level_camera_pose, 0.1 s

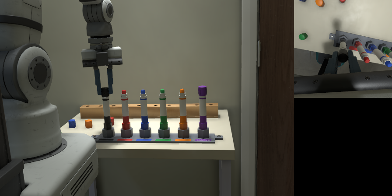R -134 205 1018, 0 100 0, 99 0 13, 21. Base. Camera 353, -1 23 97, 100 5 0
R467551504500600500599500513021 B500500500

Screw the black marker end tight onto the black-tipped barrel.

R467551504500600499591500458015
